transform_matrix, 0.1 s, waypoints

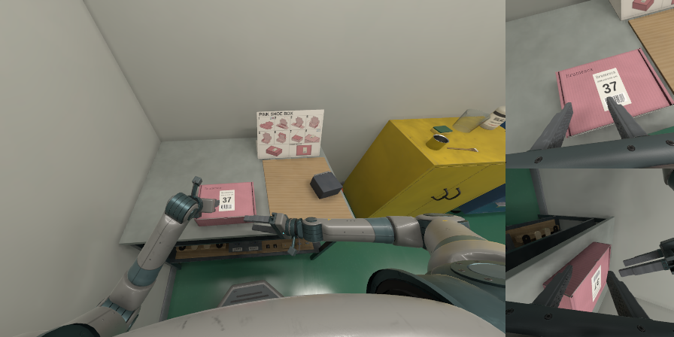R 416 -46 118, 38 81 -44, 19 40 90, 70. L 519 131 164, 52 -11 -85, -22 -98 0, 70. Base. Head -8 50. Camera 130 -12 834, 63 -9 -77, -14 -99 0
right matrix: -0.903 0.193 0.385 0.416 0.431 0.396 0.811 -0.046 0.004 0.898 -0.441 0.118; gripper: 0.070
left matrix: 0.827 -0.215 0.519 0.519 -0.182 -0.977 -0.115 0.131 0.532 0.000 -0.847 0.164; gripper: 0.070
base: 0.000 0.000 0.000
head: -0.141 0.873

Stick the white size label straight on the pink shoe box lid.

right matrix: -0.843 0.233 0.484 0.404 0.537 0.371 0.758 -0.088 -0.003 0.899 -0.438 0.145
left matrix: 0.828 -0.221 0.516 0.518 -0.188 -0.975 -0.116 0.177 0.528 -0.001 -0.849 0.191
